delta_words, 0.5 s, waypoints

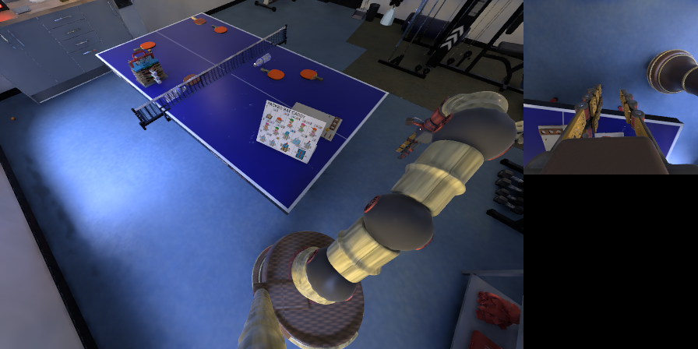R 695 702 519, 1 100 0, -52 0 -86, 35. Base. Head -3 60. Camera 1039, 0 87 49, 100 0 0

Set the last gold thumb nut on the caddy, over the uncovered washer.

R left 1 B503477523
